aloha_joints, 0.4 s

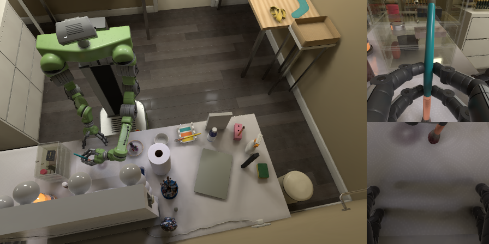R joints -25 -50 65 109 129 111 -104, 426 -107 24, 57 -1 -82, -3 -100 0, 126, tips 18 -74 147, 18 74 147, -18 74 147, -18 -74 147. L joints -13 13 51 38 106 -112 49, 538 -148 96, -16 -93 -34, -98 17 0, 5, tips 19 11 146, 18 -10 146, -18 -11 146, -18 11 146. Torso joints 528. Base. Camera 1030 338 1472, -42 11 -90, 19 98 3
[-0.223, 0.233, 0.891, 0.669, 1.859, -1.955, 0.863, 0.04, 0.019, 0.011, 0.146, 0.018, -0.010, 0.146, -0.018, -0.011, 0.146, -0.018, 0.011, 0.146, -0.438, -0.880, 1.132, 1.897, 2.253, 1.937, -1.816, 1.00, 0.018, -0.074, 0.147, 0.018, 0.074, 0.147, -0.018, 0.074, 0.147, -0.018, -0.074, 0.147, 0.528, 0.000, 0.000, 0.000]

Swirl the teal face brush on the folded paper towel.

[-0.224, 0.234, 0.891, 0.668, 1.857, -1.954, 0.864, 0.00, 0.019, -0.011, 0.134, 0.018, 0.022, 0.125, -0.018, 0.019, 0.129, -0.018, -0.021, 0.125, -0.438, -0.879, 1.131, 1.897, 2.252, 1.936, -1.816, 1.00, 0.018, -0.074, 0.147, 0.018, 0.074, 0.147, -0.018, 0.071, 0.148, -0.018, -0.071, 0.147, 0.527, 0.000, 0.000, 0.000]
